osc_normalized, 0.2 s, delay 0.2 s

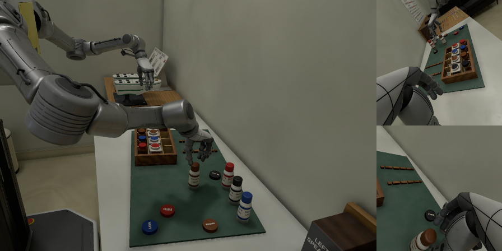R 631 -345 141, 0 0 -100, 93 36 0, 35, tips 14 25 134, 26 76 136, 6 76 135, -11 43 71. L 573 309 211, 0 0 -100, -34 94 0, 60, tips 12 -13 134, 26 -89 136, 7 -89 135, -11 -44 71. Base. Camera 310 -1050 636, 33 84 -43, 94 -34 7

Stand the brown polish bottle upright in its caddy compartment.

[0.002, 0.008, -0.003, 0.000, 0.000, 0.000, 0.32, 0.000, 0.000, 0.000, 0.000, 0.000, 0.000, 0.000, 0.000, 0.000, 0.000, 0.000, 0.000, 0.000, 0.000, 0.000, 0.000, 0.000, 0.000, -0.15, 0.000, 0.000, 0.000, 0.000, 0.000, 0.000, 0.000, 0.000, 0.000, 0.000, 0.000, 0.000, 0.000, 0.000, 0.000]
